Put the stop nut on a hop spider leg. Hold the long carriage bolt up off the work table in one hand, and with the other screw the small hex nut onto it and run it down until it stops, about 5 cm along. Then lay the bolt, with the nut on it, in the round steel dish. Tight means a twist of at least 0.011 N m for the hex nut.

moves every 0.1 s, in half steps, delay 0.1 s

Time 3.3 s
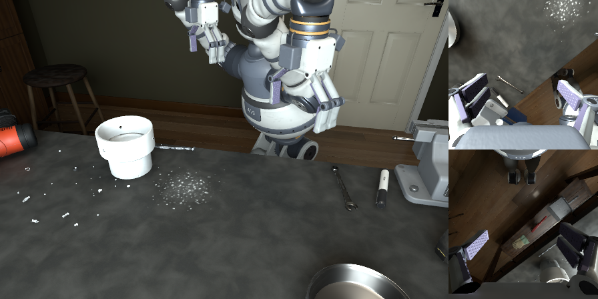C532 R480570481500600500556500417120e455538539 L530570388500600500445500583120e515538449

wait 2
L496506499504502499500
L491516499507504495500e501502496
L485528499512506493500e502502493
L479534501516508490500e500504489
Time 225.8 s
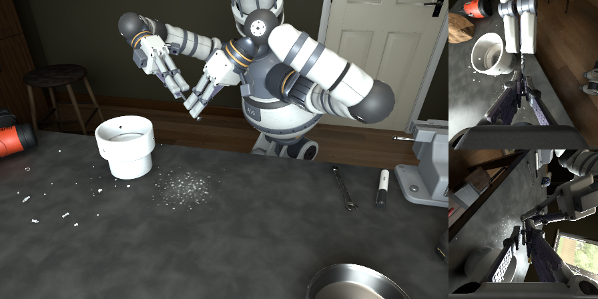C532 R466576434557549434515415449009e434564538 L478582422439579507555536575005e570570403

R500500500572564418500
R500500500574564416500e515468505
R502498499572564416500
R500498500572562418500
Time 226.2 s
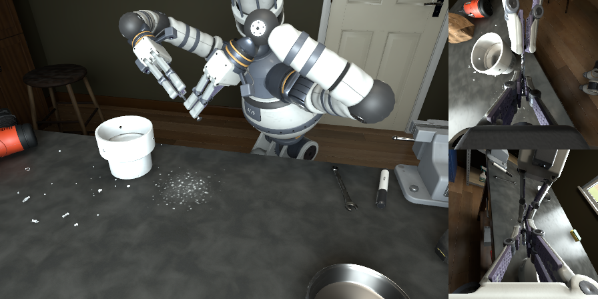C532 R466576434557549434454453425009e436559539 L478582422439579507555536575005e570570403

R502500499572564418500e520470501
R502500499572564418511
R500500500572564416500
R500498500567558422500
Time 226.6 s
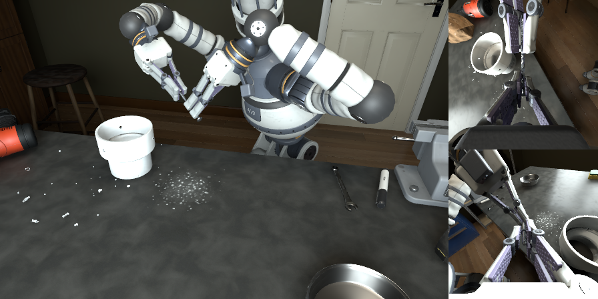C532 R466576434556550434418527450009e440553539 L478582422439579507555536575005e570570403

R500500500544538450500
R500500500520516480500
R500500500
R500500500500500500500
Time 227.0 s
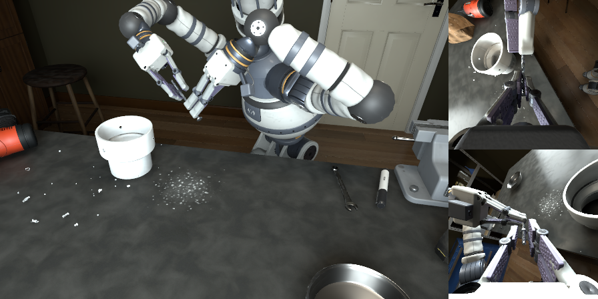C532 R466576434557550435427567488021e444549539 L478582422439579507556536575005e570570403

hold
hold
hold
R500500500472476534500
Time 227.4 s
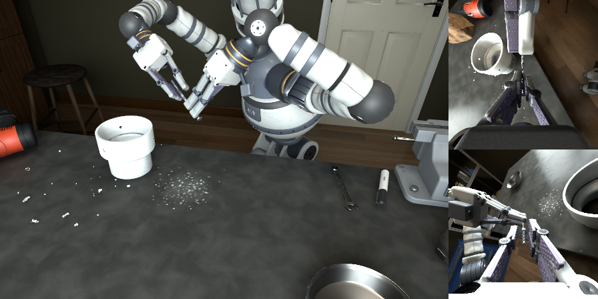C532 R466576434557550434427567488021e444549539 L478582422439579507555536575005e570570403

R500500500443450566500e478526499
R500500500430438583500
R500502500428436584500
R500502500428436584500e478534497
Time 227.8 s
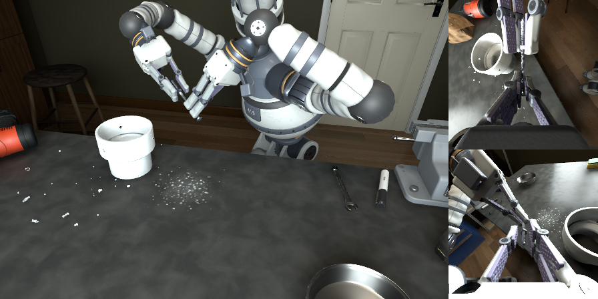C532 R467576434556550434421510440021e440553539 L478582422439579507555536575005e570570403

R500502500428436584500
R497500499428438582500
R500500500428438582500
R500502500428436584500e483538494
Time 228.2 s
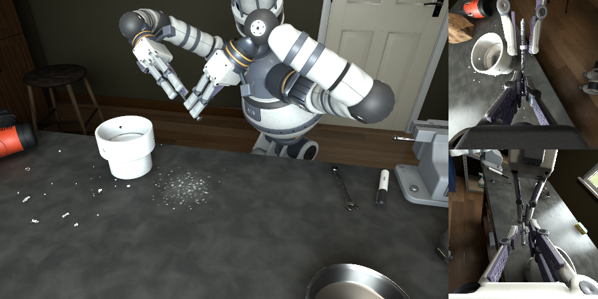C532 R466576434556550434460447426021e437558539 L478582422439579507555536575005e570570403

R500502500428436584500
R497500499428436584500
R499500498426436584500
R500500500428438584500
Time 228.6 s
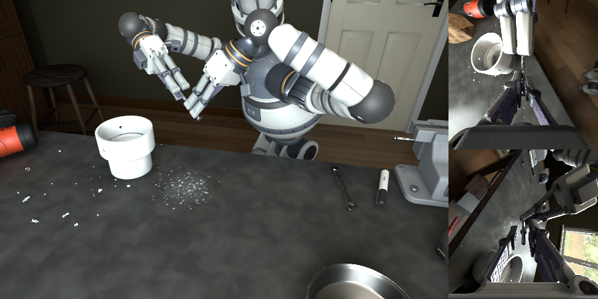C532 R466576434557550434540414469021e433567537 L478582422439579507555536575005e570570403

R500500500430438583500e493532486
R499498498428436584500
R499500498428436584500
R499500498426436584500
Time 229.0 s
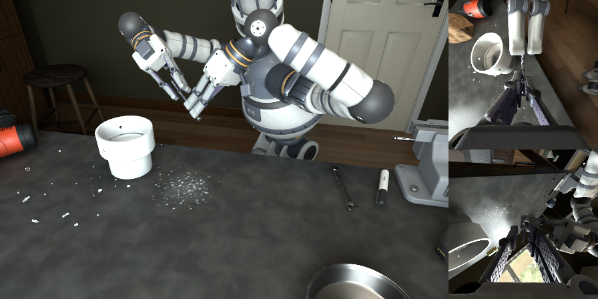C532 R466576434557550434581452533021e432573534 L478582422439579507555536575005e570570403

R500500500428436584500
R500500500428436584500e500526487
R502500499428438584500
R502498499426436584500
